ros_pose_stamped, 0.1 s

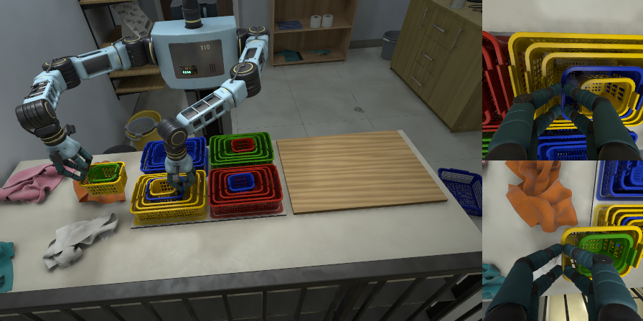R 544 -371 186, 2 9 -100, 0 100 9, 0, tips 19 -6 130, 19 7 130, -19 8 130, -19 -6 130. L 540 -72 90, 0 -5 -100, 0 -100 5, 0, tips 19 7 130, 19 -7 131, -19 -7 131, -19 7 131. Base. Camera 1191 114 806, -72 2 -70, 7 100 -5
right_pose: {position: {x: 0.5442, y: -0.3706, z: 0.1863}, orientation: {x: 0.001, y: 0.999, z: 0.045, w: 0.009}}
right_gripper: {position: 0.0000}
right_thumb: {thumb_x: 0.0188, thumb_y: -0.0064, thumb_z: 0.1299}
right_index: {index_x: 0.0186, index_y: 0.0073, index_z: 0.1300}
right_middle: {middle_x: -0.0186, middle_y: 0.0075, middle_z: 0.1301}
right_ring: {ring_x: -0.0186, ring_y: -0.0061, ring_z: 0.1302}
left_pose: {position: {x: 0.5403, y: -0.0719, z: 0.0897}, orientation: {x: 1.000, y: 0.001, z: 0.000, w: 0.025}}
left_gripper: {position: 0.0000}
left_thumb: {thumb_x: 0.0186, thumb_y: 0.0071, thumb_z: 0.1299}
left_index: {index_x: 0.0186, index_y: -0.0072, index_z: 0.1307}
left_middle: {middle_x: -0.0186, middle_y: -0.0074, middle_z: 0.1306}
left_ring: {ring_x: -0.0186, ring_y: 0.0070, ring_z: 0.1308}
base: {forward: 0.0000, left: 0.0000, turn_left: 0.000}

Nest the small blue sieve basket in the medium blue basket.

right_pose: {position: {x: 0.5440, y: -0.3705, z: 0.1867}, orientation: {x: 0.001, y: 0.999, z: 0.046, w: 0.009}}
right_thumb: {thumb_x: 0.0188, thumb_y: 0.0110, thumb_z: 0.1207}
right_index: {index_x: 0.0186, index_y: -0.0257, index_z: 0.1050}
right_middle: {middle_x: -0.0186, middle_y: -0.0255, middle_z: 0.1051}
right_ring: {ring_x: -0.0186, ring_y: 0.0240, ring_z: 0.1101}
left_pose: {position: {x: 0.5405, y: -0.0717, z: 0.0939}, orientation: {x: 1.000, y: 0.000, z: 0.000, w: 0.025}}
left_thumb: {thumb_x: 0.0186, thumb_y: -0.0129, thumb_z: 0.1179}
left_index: {index_x: 0.0186, index_y: 0.0250, index_z: 0.1072}
left_middle: {middle_x: -0.0186, middle_y: 0.0248, middle_z: 0.1070}
left_ring: {ring_x: -0.0186, ring_y: -0.0253, ring_z: 0.1073}
base: {forward: 0.0000, left: 0.0002, turn_left: 0.000}
